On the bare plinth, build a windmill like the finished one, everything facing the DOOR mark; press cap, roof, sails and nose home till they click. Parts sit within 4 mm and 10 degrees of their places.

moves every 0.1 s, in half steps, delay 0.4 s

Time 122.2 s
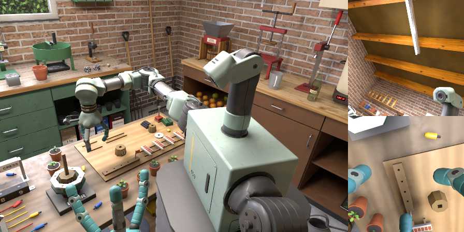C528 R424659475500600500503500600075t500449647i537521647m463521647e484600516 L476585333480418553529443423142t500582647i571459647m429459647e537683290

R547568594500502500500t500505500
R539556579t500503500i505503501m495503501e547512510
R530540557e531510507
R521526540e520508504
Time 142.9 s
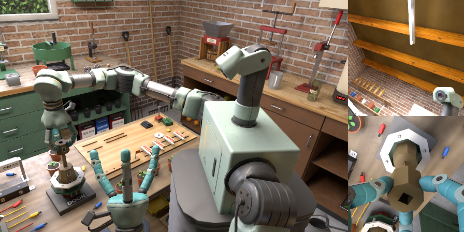C528 R403637437500600500568500427036t500474646i523513646m477513646e458588481 L478585358489418555516443419142t500582647i571459647m429459647e531683306

R502506499504502499500
R502508499
R502508499504500501500
R502510499502500501500
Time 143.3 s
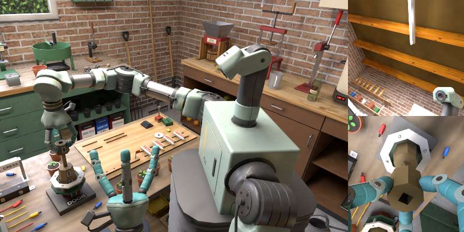C528 R403638437500600500568500426036t500474646i523513646m477513646e458588481 L478585358489418555516443419142t500582647i571459647m429459647e531683306

R502510499
R504510499
R504510499
R504510499
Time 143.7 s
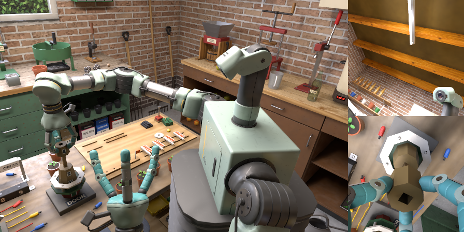C528 R403640437500600503567502426036t500474646i523513646m477513646e458589480 L478585358489418555516443419142t500582647i571459647m429459647e531683306

R502508501
R502504501
hold
hold
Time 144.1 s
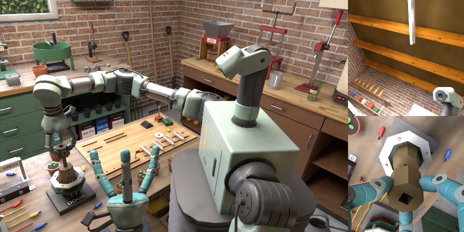C528 R403642437500600503567502426036t500474646i523513646m477513646e457590480 L478585358489418555516443419142t500582647i571459647m429459647e531683306

hold
R504516499
R504536499
R504556501
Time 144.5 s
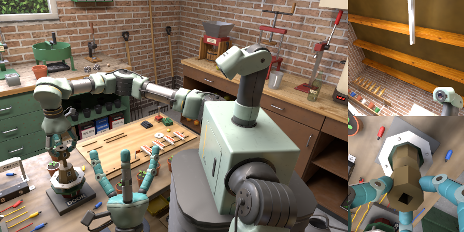C528 R403643437500600503567502426036t500474646i523513646m477513646e457591480 L478585358489418555516443419142t500582647i571459647m429459647e531683306

R502562501500498500500i476483486m523483486
R502550501
R502534499
R502516499
hold
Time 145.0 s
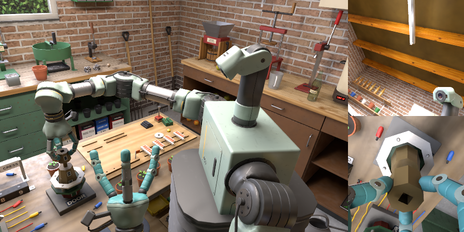C528 R403650437501600503567502426036t500474646i523513646m477513646e457596481 L478585358489418555516443419142t500582647i571459647m429459647e531683306

hold
hold
hold
Rt500512496i487491495m512491495
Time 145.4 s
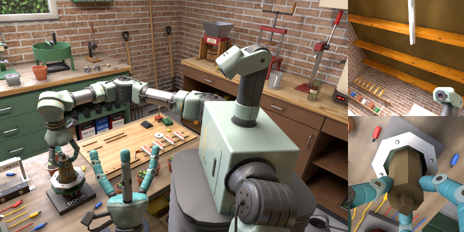C528 R403656437500600503568502427036t500474646i523513646m478513646e457599481 L478585358489418555516443419142t500582647i571459647m429459647e531683306

Rt500500501i499500500m500500501
Rt500499500i501501500m499501500
Rt500498500i502501500m498501500
Rt500497499i503502499m497501499
Rt500493499i506504500m493504500
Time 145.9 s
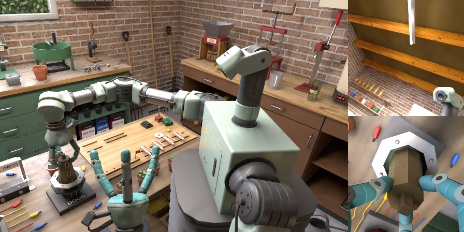C528 R403656437500600503568502427036t500474646i523513646m478513646e457599481 L478585358489418555516443419142t500582647i571459647m429459647e531683306

Rt500490499i509505500m491505500
R504496501t500493500i507504500
Ri504502500
Ri501501500
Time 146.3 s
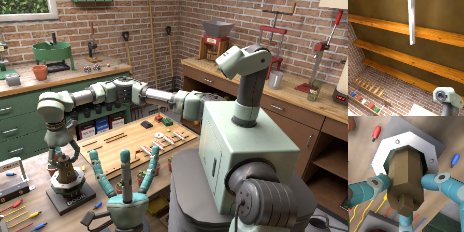C528 R403656437500600503568502427047t500468646i527515646m473515646e457599481 L478585358489418555516443419142t500582647i571459647m429459647e531683306

hold
hold
R502486501
R502464499
R506436506499504502500
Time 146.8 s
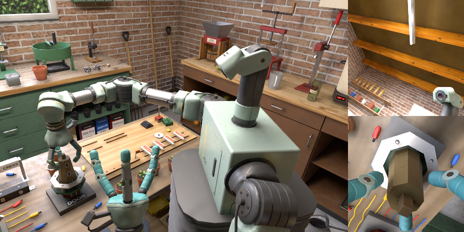C528 R403656437500600503568502427062t500461646i534519646m466519646e457599481 L478585358489418555516443419142t500582647i571459647m429459647e531683306

R514412521499512502500
R535416550499526502500
R562444586498540501500
R584484614496550501500
R595514627496552501500
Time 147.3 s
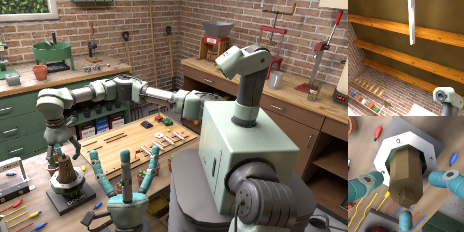C528 R403650437500600503567502426062t500461646i534519646m466519646e458594482 L478585358489418555516443419142t500582647i571459647m429459647e531683306

R599532627498550501500
R598542622498546499500
R600548618498544499500
R598552618499542498500
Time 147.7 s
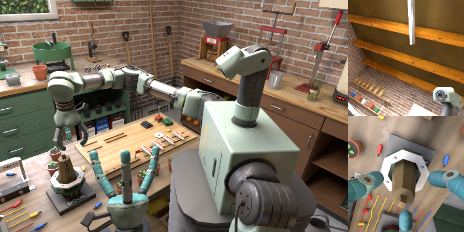C528 R414642451499600501548502412062t500461646i534519646m466519646e468593501 L478585358489417555516443419142t500582647i571459647m429459647e531683305

R598554618498542499500
R596558617500542500500
R596558617500542500500
R596560617501542498500
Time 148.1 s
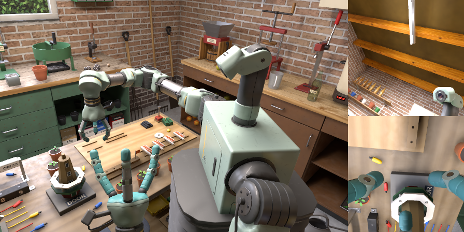C528 R430649473498600500522500403062t500461646i534519646m466519646e486600521 L478585358489418556516443419142t500582647i571459647m429459647e531683305

R594558617499542498500
R592560616500544500500
R591558618500544500500
R591560620500544500500
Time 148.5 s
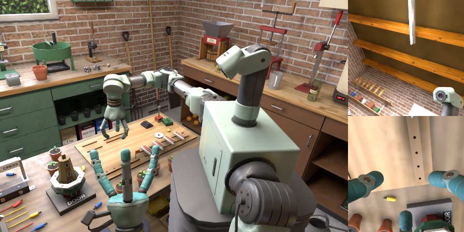C528 R446660493498600500497500400062t500461646i534519646m466519646e508604534 L478585358489418556516443419142t500582647i571459647m429459647e531683305

R588558621501546498500
R588558623500548500500
R583556624500548500500e584488505
R581554623500548500500e571492501
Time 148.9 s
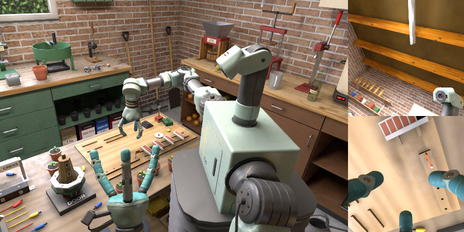C528 R462670513499600500472499404062t500461646i534519646m466519646e530602540 L478585358489418556516443419142t500582647i571459647m429459647e531683305

R572548612502544501500e552500499
R564540599502540499500
R549530580502534499500
R536518559500526500500
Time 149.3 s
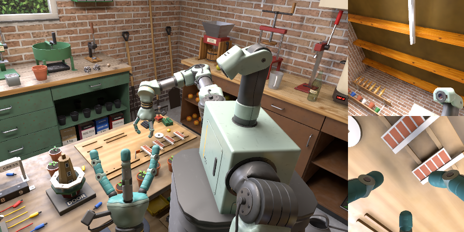C528 R477681534499600499446499416062t500461646i534519646m466519646e545599541 L478585358489418555516443419142t500582647i571459647m429459647e531683306

R522510536500516500500
R514504517
hold
hold
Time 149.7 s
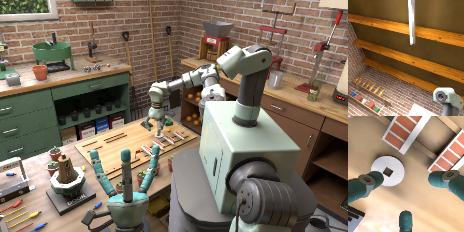C528 R487688551500600500428500430062t500461646i534519646m466519646e551599541 L478585358489418555516443419142t500582647i571459647m429459647e531683305

hold
R501514498
R501534498502498501500
R501544498
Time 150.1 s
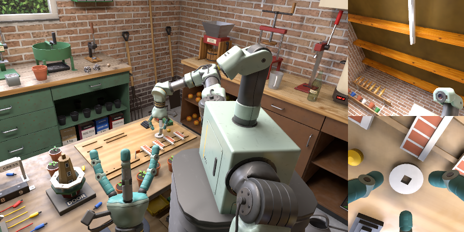C528 R489689554500600500425500434062t500461646i534519646m466519646e551599541 L478585358489418555516443419142t500582647i571459647m429459647e531683305

R501540498
R501524498
hold
R502500499
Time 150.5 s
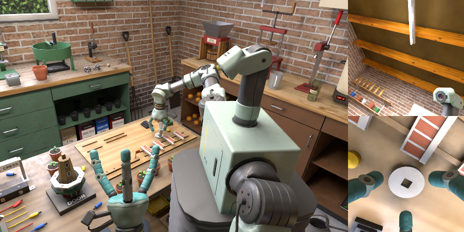C528 R489694554500600500426500433062t500461646i534519646m466519646e549600541 L478585358489418555516443419142t500582647i571459647m429459647e531683305

R502498499
hold
Rt500504500i497498500m503499500
Rt500507500i495497500m506497500
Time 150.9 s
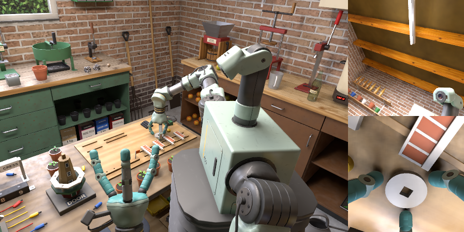C528 R489697554500600500426500433061t500461646i534519646m466519646e548601541 L478585358489418555516443419142t500582647i571459647m429459647e531683306

Rt500503499i495497499m504498499
Rt500506498i490494498m509495498
Rt500507498i490494497m509494497
Ri492495498m508495498
Rt500506499
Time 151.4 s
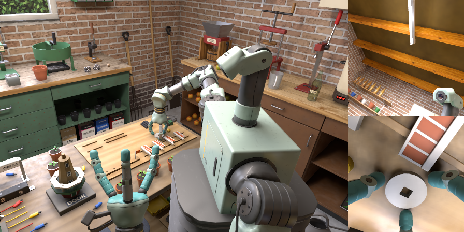C528 R489697554500600500426500433054t500466646i531518646m470517646e547601541 L478585358489418555516443419142t500582647i571459647m429459647e531683306

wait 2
R499478496
R492458485
R474436461
R457424435
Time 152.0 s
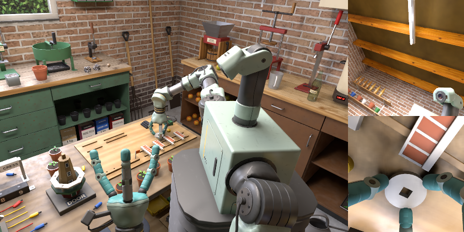C528 R489698554500600501426500433047t500468646i527515646m473515645e547601541 L478585358489418555516443419142t500582647i571459647m429459647e531683306

R441414413e477502501
R430408399
R424406393
R425408391
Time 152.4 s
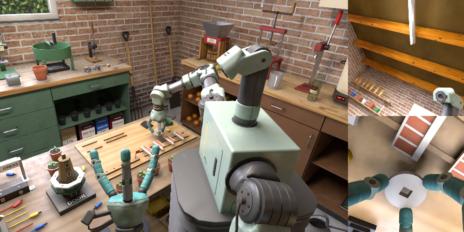C528 R485689549500600501426500433047t500468646i527515646m473515645e548599541 L478585358489418555516443419142t500582647i571459647m429459647e531683306

R425410389
R423412389
R422414386
R420418386
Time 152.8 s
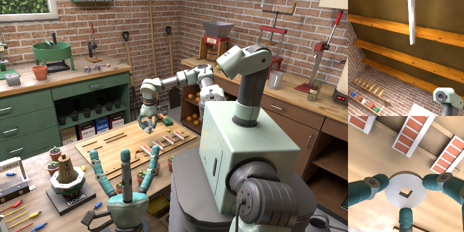C528 R472674532500600501426500433047t500468646i527515646m473515645e541600541 L478585358489418555516443419142t500582647i571459647m429459647e531683306

R419420383
R419424381e369498458 Le500500500
R418428379
R418434379
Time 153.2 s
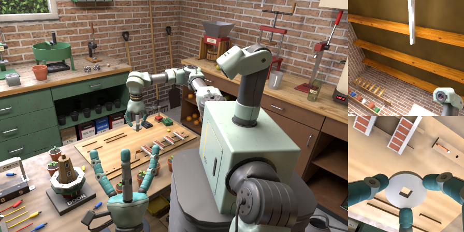C528 R460661516500600501426500433047t500468646i527515646m473515645e529602540 L478585358489418555516443419142t500582647i571459647m429459647e531683306

R416440378500498500500
R415446376
R413454373
R412462371
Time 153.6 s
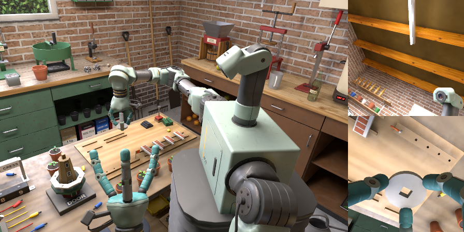C528 R444648493500600501426500433047t500468646i527515646m473515645e501601531 L478585358489418555516443419142t500582647i571459647m429459647e531683306

R410472370499500502500
R410480370
R412492371
R417500376
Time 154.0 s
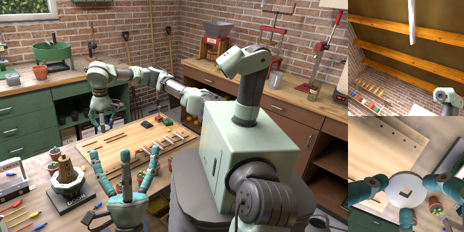C528 R430641475501600501426501433047t500468646i527515646m473515645e485599521 L478585358489418555516443419142t500582647i571459647m429459647e531683306

R427508392
R442514411
R460520440
R478522464
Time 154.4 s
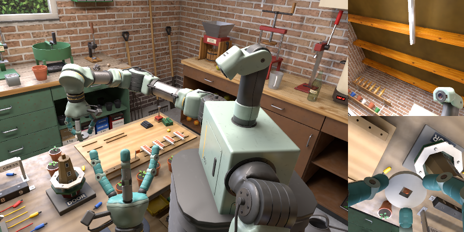C528 R412638451500600500426501433047t500468646i527515646m473515645e464595496 L478585358489418555516443419142t500582647i571459647m429459647e531683306

R490516484
hold
hold
hold
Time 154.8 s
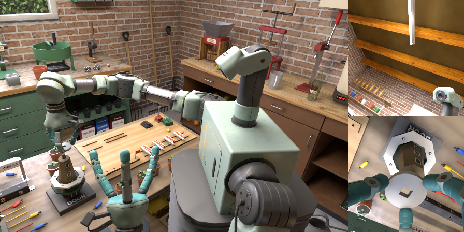C528 R403641438500600501426501433047t500468646i527515646m473515645e457596482 L478585358489417555516444419142t500582647i571459647m429459647e531683306

hold
R504498499
R507500498502498501500
R507502496
R507506496502498501500
R505508497
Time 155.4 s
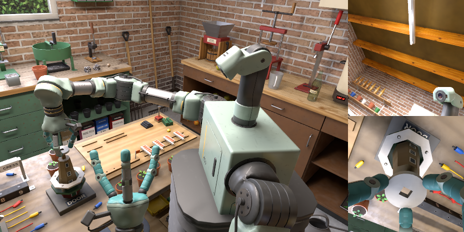C528 R403643437500600500426500433047t500468646i527515646m473515645e457597481 L478585358489418555516443419142t500582647i571459647m429459647e531683305

R504510499
R502510501
R502510501
R502510501
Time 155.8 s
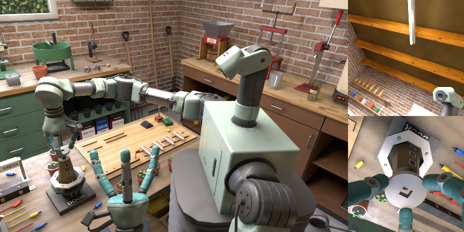C528 R404644437499600501427500432047t500468646i527515646m473515645e457598481 L478585358489418555516443419142t500582647i571459647m429459647e531683305

R504510501
R504508501
hold
hold
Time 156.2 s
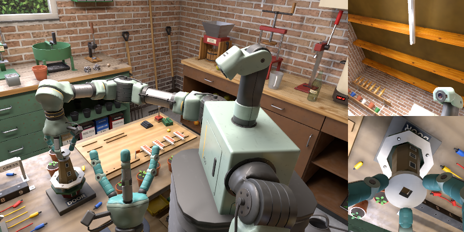C528 R403646437500600501427501432047t500468646i527515646m473515645e457599481 L478585358489418555516443419142t500582647i571459647m429459647e531683305

hold
R502504499502500501500
R502512499
R502516499
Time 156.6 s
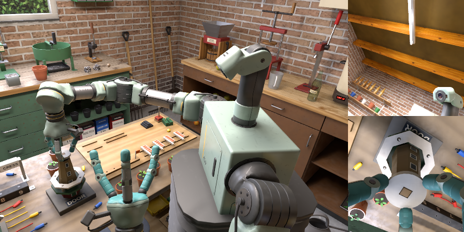C528 R403647437499600501427500432047t500468646i527515646m473515645e457600482 L478585358489418555516443419142t500582647i571459647m429459647e531683305

R502512499
hold
R502500499
hold
hold
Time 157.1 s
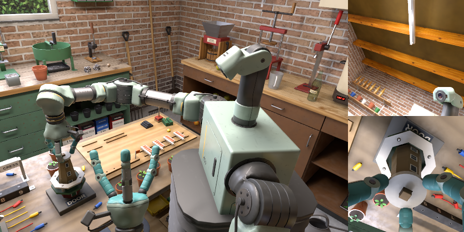C528 R403650437499600502427501432047t500468646i527515646m473515645e457602481 L478585358489418555516443419142t500582647i571459647m429459647e531683305

Rt500503499i497498499m504498499
Rt500501500i500500501m501500500
Rt500498500i501501500m499501500
Rt500497500i502501500m498501500
Rt500497500i503502500m497502500
hold
Rt500498500i503502500m498501500
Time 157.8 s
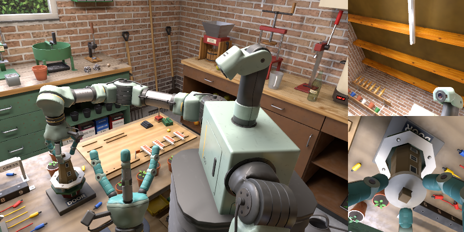C528 R403650437499600502427501432048t500467646i528516646m472516646e457602481 L478585358489418555516443419142t500582647i571459647m429459647e531683305

Rm498501500
Rt500498500i502501500
Rm498501501
R502486501
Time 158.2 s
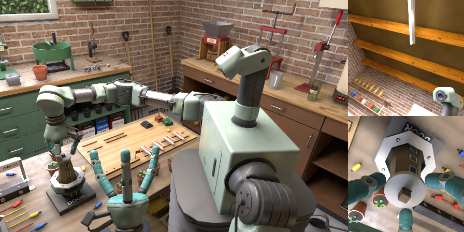C528 R403650437499600502427501432056t500464646i531518646m469518646e457602481 L478585358489418555516443419142t500582647i571459647m429459647e531683305

R502466501
R514448515499488502500
R533442542497468503500
R556450578496442505500
R571466610494424506500
R580486629496414507500
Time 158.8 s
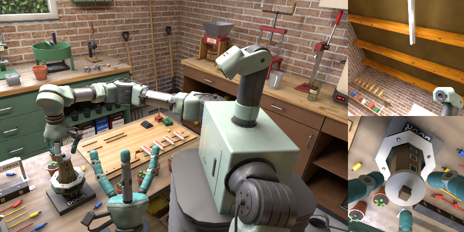C528 R403647437499600502427501432060t500462646i532519646m467519647e457599482 L478585358489418555516443419142t500582647i571459647m429459647e531683305

R582502636496414505500
R580514635498416506500
R579522633500418506500
R579528633503422505500
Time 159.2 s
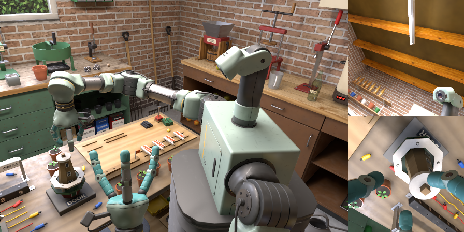C528 R412640450495600499454497411060t500462646i532519646m467519647e467596501 L478585358489417555516443419142t500582647i571459647m429459647e531683305

R579534633503426505500
R577536632503428503500
R577540630503430503500
R578542628505432504500
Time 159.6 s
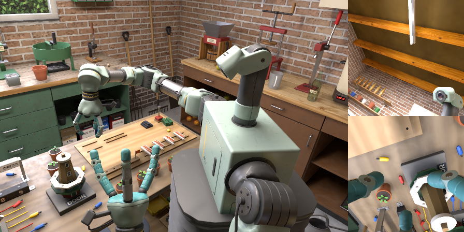C528 R425643473493600495502495400060t500462646i532519646m467519647e486598522 L478585358489418556516443419142t500582647i571459647m429459647e531683305

R578544628505434504500
R578546628505436504500
R578546627505438504500
R580546627505440504500
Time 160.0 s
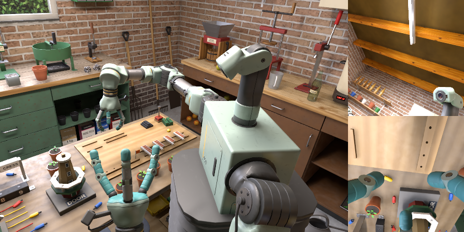C528 R437649493493600494538497408060t500462646i532519646m467519647e502600531 L478585358489418556516443419142t500582647i571459647m429459647e531683305

R581546625508440502500
R583546626508440502500
R583546624508440502500e577500509
R585546624506442502500e569500507
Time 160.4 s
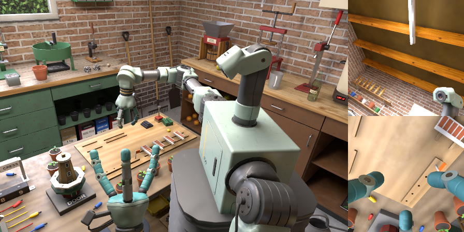C528 R452658518493600493573501432060t500462646i532519646m467519647e527602540 L478585358489418556516443419142t500582647i571459647m429459647e531683305

R586544623506442500500e561502504
R586542621506444500500
R588542621506444500500
R591542620506444500500
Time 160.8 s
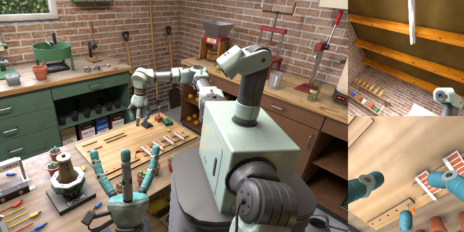C528 R466667539494600494592504461060t500462646i532519646m467519647e541602541 L478585358489418555516443419142t500582647i571459647m429459647e531683305

R593542620507444498500
R593538619507446498500e517502499
R593536614507448498500e504508501
R585530604507452498500e497510503
